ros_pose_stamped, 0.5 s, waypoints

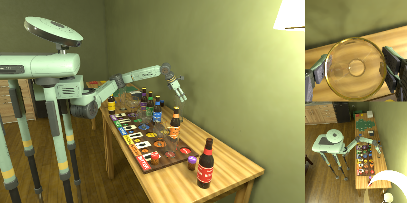R 880 107 220, 53 -5 -85, -10 -99 -1, 80. Base. Camera 310 -991 602, 29 90 -33, 95 -30 2
pose: {position: {x: 0.8805, y: 0.1073, z: 0.2198}, orientation: {x: 0.960, y: -0.051, z: 0.274, w: 0.011}}
gripper: {position: 0.0801}
base: {forward: 0.0000, left: 0.0000, turn_left: 0.000}

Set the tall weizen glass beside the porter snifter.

pose: {position: {x: 0.7628, y: 0.0103, z: 0.2381}, orientation: {x: 0.960, y: -0.055, z: 0.275, w: 0.012}}
gripper: {position: 0.0697}
